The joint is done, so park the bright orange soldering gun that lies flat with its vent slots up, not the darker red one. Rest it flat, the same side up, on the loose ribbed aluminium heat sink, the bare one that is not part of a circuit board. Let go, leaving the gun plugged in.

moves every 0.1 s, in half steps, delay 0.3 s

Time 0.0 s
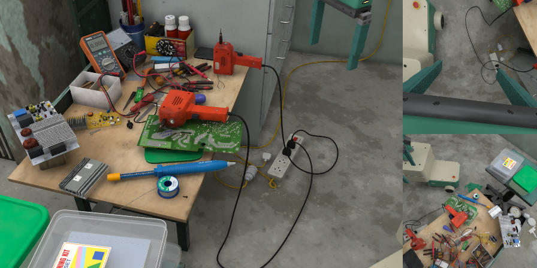C542 R579645480500600500452500588128e652573416

hold
R482500499500508503500
R453500499500520506500
R421502501502534507500
R398504502502544510500
R387506499502550513500
R384508499503552514500
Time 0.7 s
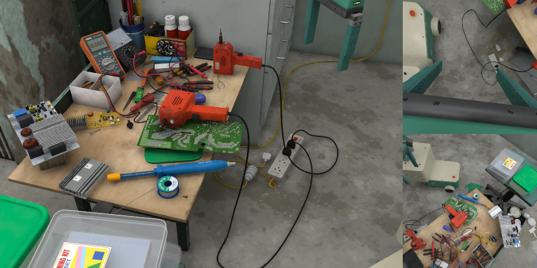C542 R572645480497600500461499592128e650575417

R383512500504552513500e424546498
R383514500504552513500e421544496
R384516499503552514500e422540494
R385518500503552514500e422534494
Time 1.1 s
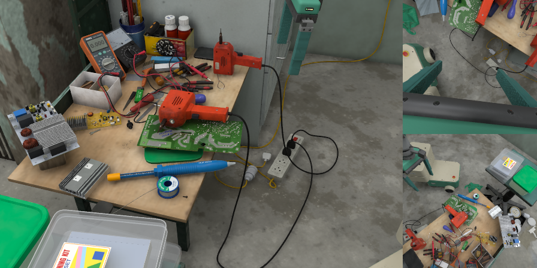C542 R549647480489599504497496600128e636583419

R387522499503552514500e421532493
R385524500503552514500e421528490
R388528503503552514500e418524490
R391534503504552513500
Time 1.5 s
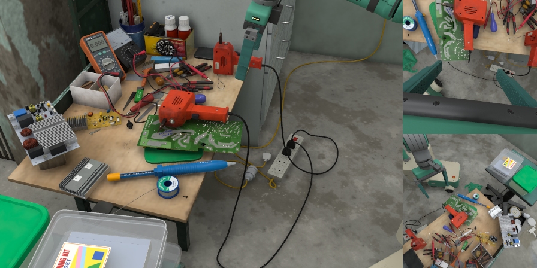C542 R524650480483598511536496593128e618591419

R395542504506550514500
R400548509506550514500
R418552513504546513500
R444552515503536511500
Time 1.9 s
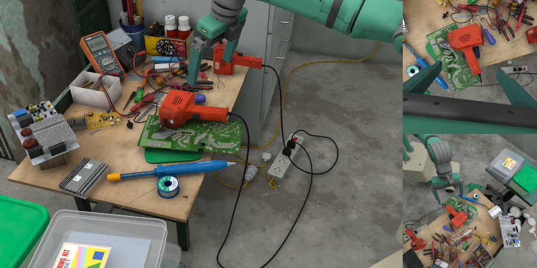C542 R501657481480596519568499573128e600596418

R473536513503522508500
R490516507503510503500
hold
hold
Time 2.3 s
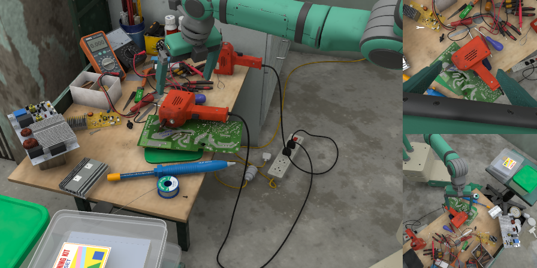C542 R486668483480594527587505549128e585597416

hold
hold
R499520501
R499544504499500501500
R496560507
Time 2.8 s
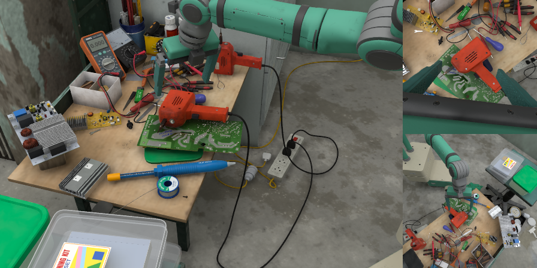C542 R485669483480594528588505547128e584597416

R492562511499500501500
R487562513499498501500e467496499
R486562517
R486556514
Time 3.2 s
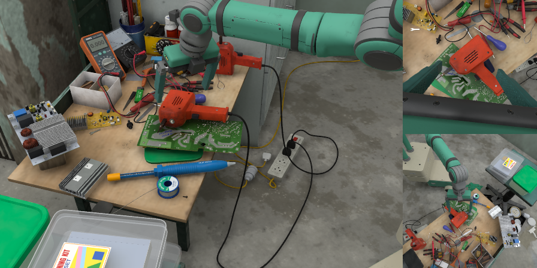C542 R485677484479594528588505547128e582597416

R489546514
R492540511
R493532510
R496518504
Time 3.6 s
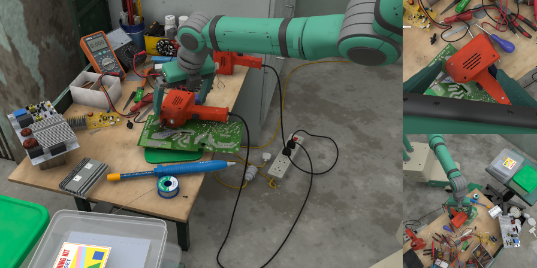C542 R482690488479594527588506548128e574595417

R499506501
hold
hold
R500500500499500501460
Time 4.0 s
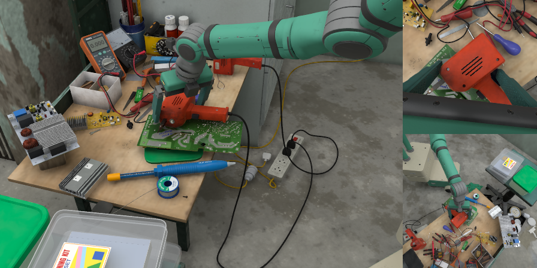C542 R480697489479594527588506548128e568592418

R500500500499500501460
R500498500500502500460
R500498500500500500490
R500498500500500500490
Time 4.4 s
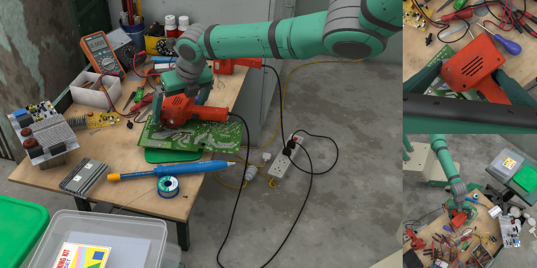C542 R480697489478594527588507548118e568592418

R500498500501500501490
hold
hold
hold
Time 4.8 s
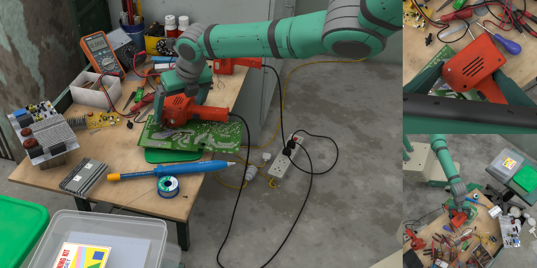C542 R480697490479594526588507547118e567592418

hold
hold
hold
hold
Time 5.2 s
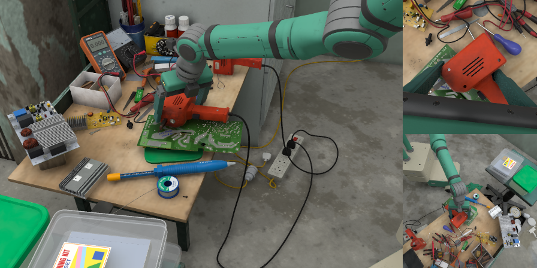C542 R480697489478594527588507548118e568592418

R499480499
R499458499
R496428496503496500500
R496406487503492500500
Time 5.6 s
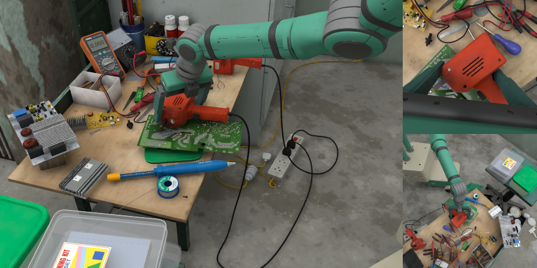C542 R480697489478594527588507548118e568592418

R493394479503490500500e542510499
R491396472503490500500
R488400463504488499500
R488402458504488499500
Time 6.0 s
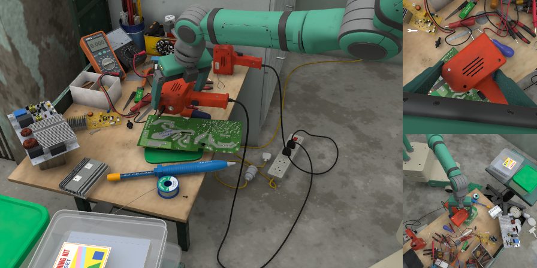C542 R480681487477594527586506550118e575594419

R484408448504488499500
R482414441503488500500e508506494
R482420432503488500500
R480430428503490500500
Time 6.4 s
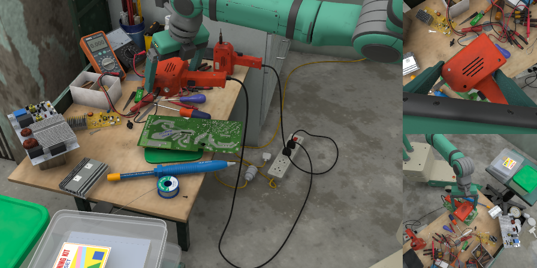C542 R478661479476593527582505557118e582595418

R481450434504492499500
R484468445503492500500
R490484465
hold
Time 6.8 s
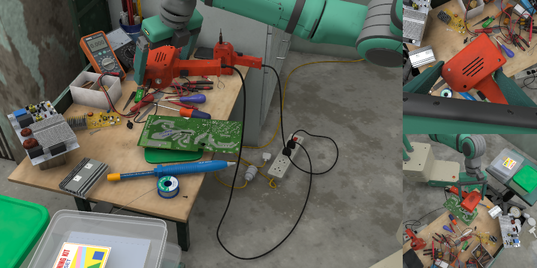C542 R474647465474593527577503563118e583596417

hold
hold
R500494500503500500500
hold
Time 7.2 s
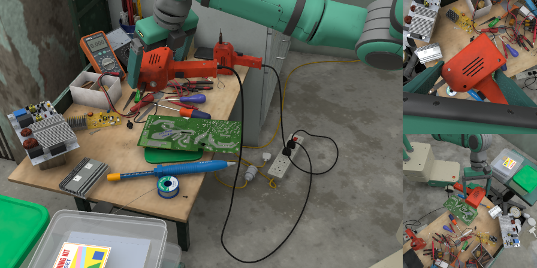C542 R472644459473593526576503565118e583597416

hold
hold
hold
hold
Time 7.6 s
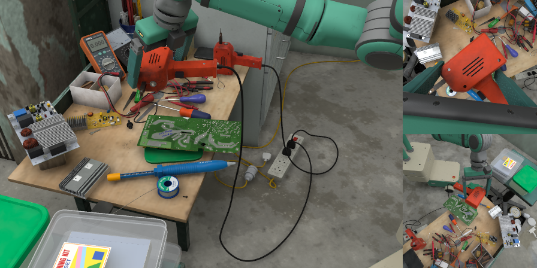C542 R472644459474593527576502565118e583597416

hold
hold
hold
hold
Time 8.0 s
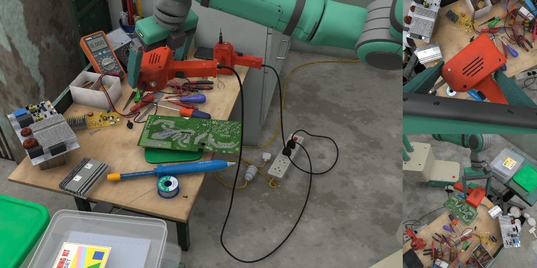C542 R472644459474593527576503565118e583597416

hold
hold
R476498485503498500500
R449504470503496500500
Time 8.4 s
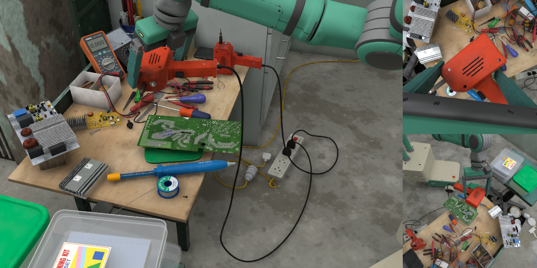C542 R472644459474593527576503565118e583597416

R426516456501494499500
R416528452503494500500
R413544449503494500500e429492487
R417558450501494501500
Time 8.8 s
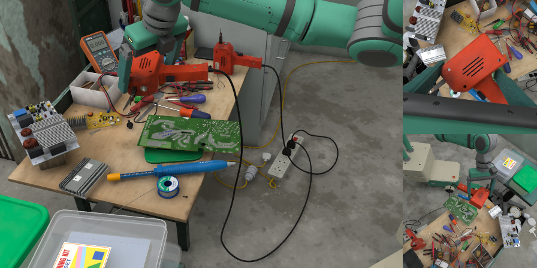C542 R465646455474593527574502567118e579596417

R426572456501494501500
R436580463504494501500
R447590468504494501500
R457596475501494501500
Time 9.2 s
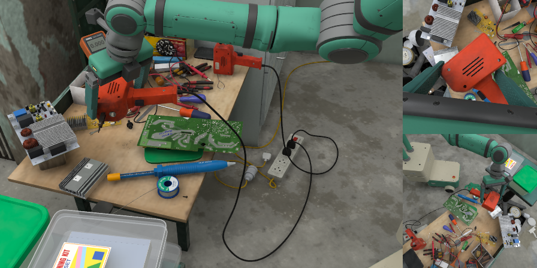C542 R447657445473593526571501570118e564593415

R473600485501496501500
R487598493e461504465
R497582494e470506468
R500562497e478504476
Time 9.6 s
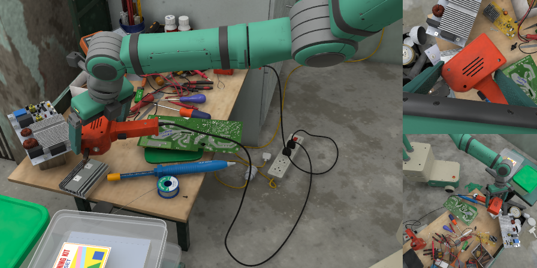C542 R436678439472593526568500573118e551592410

R501546501
R503536500
R501518501
hold
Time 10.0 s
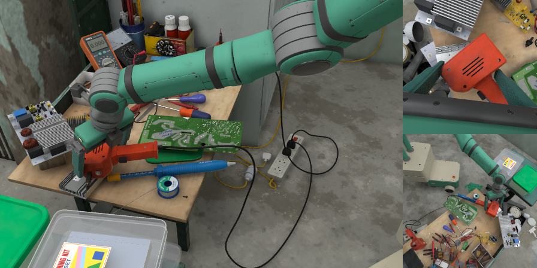C542 R435695438472593526568500573118e543592404

hold
hold
hold
R486500497500500503500
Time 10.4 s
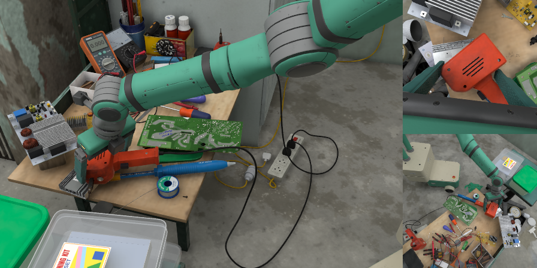C542 R435699438472592526568500573118e541591402

R473502496
R465500496
R469496498
R480498497
R492500500
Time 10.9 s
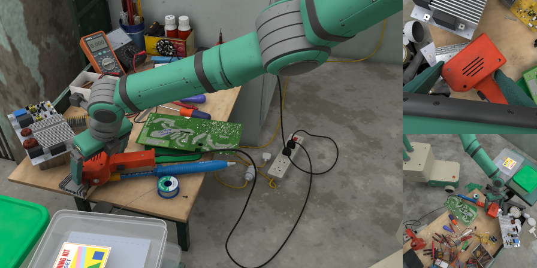C542 R432700438472592525568501573118e537590401

R499502501
hold
hold
hold
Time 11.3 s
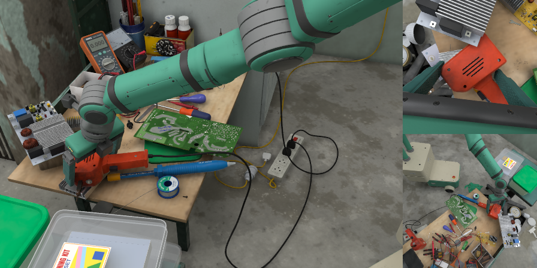C542 R428700438471592526568501573118e530586398

hold
hold
R500500500500500500510
R500504500
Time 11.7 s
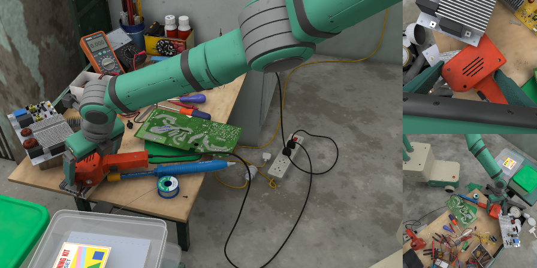C542 R428700438471592525568501573118e530586398

hold
R500502500
hold
R503486497
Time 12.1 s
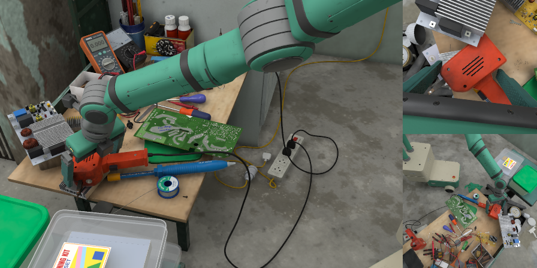C542 R428701438471592525568501573128e530586398

R510466490
R518442484
R524420478
R525406480e570526526
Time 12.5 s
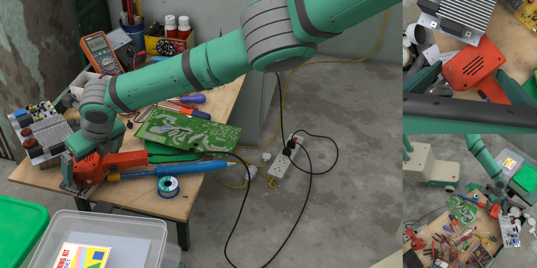C542 R429698437471592525568501573128e531586398

R521400481
R517410486
R510424493
R504452496
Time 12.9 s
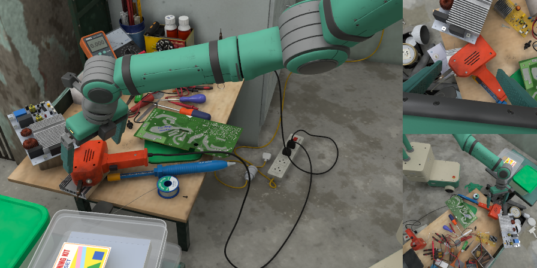C542 R433681433471592526568501573128e547592406

R501478499
hold
hold
hold
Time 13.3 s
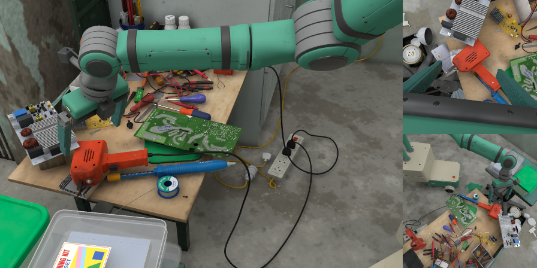C542 R435668431471592525568501573128e552593409

hold
hold
hold
hold
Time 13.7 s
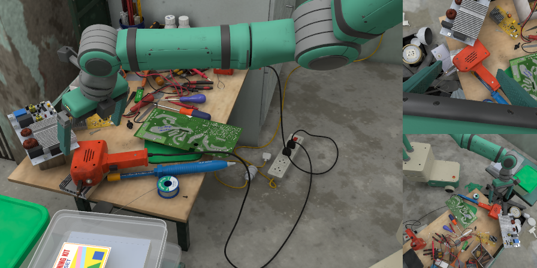C542 R435667432471592525568501573128e552593409

hold
hold
hold
hold
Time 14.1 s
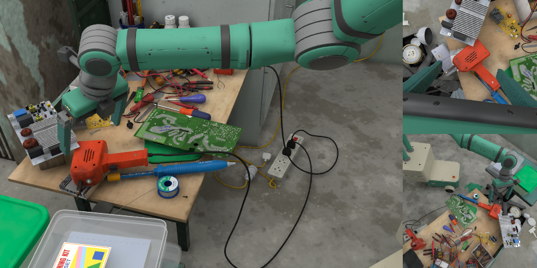C542 R435667432471592525568501573128e552593409

hold
hold
hold
hold
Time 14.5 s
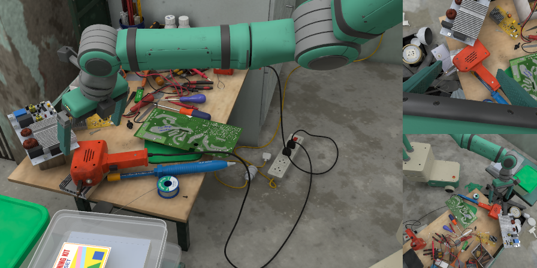C542 R435667432471592525568501573128e552593409

hold
hold
hold
hold
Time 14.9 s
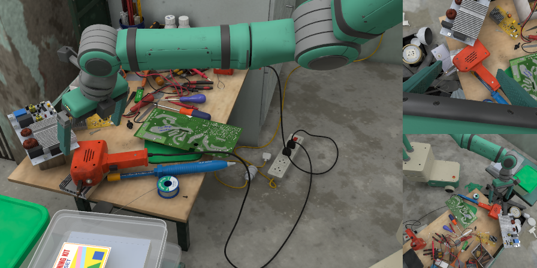C542 R435667432471592525568501573128e552593409

hold
hold
hold
hold
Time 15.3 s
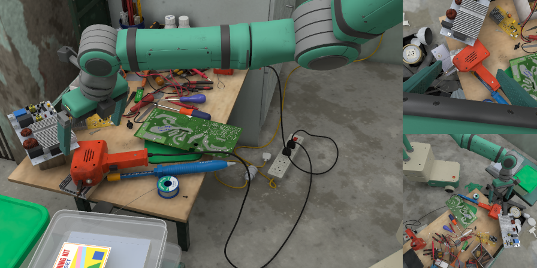C542 R435667432471592525568501573128e552593409

hold
hold
hold
hold
